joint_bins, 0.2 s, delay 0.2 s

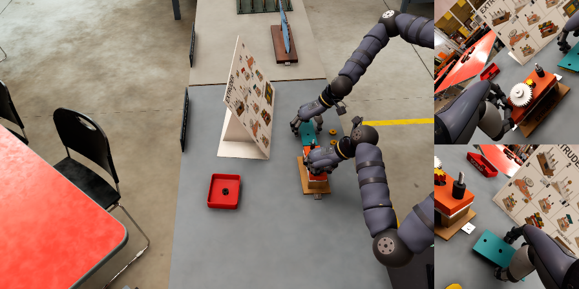R joints 72 53 -102 111 33 -49 67, 518 -188 862, 0 0 -100, 97 26 0, 63, tips 15 8 125, 23 86 126, 6 85 125, -10 40 66, -22 39 59. L joints 39 28 -62 123 13 -97 66, 464 65 922, 4 -1 -100, -100 1 -4, 3, tips 18 -33 106, 19 -59 108, 7 -45 63, -10 -43 56, -22 -42 51. Torso joints 742. Base. Camera 488 973 1923, 23 -68 -70, -96 -25 -7

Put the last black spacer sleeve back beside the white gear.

128 128 128 128 128 128 128 139 128 128 128 128 127 128 128 126 128 128 128 128 128 128 128 129 128 129 129 129 127 128 17 128 131 129 128 124 129 128 128 128 128 128 128 128 128 128 128 128 128 128
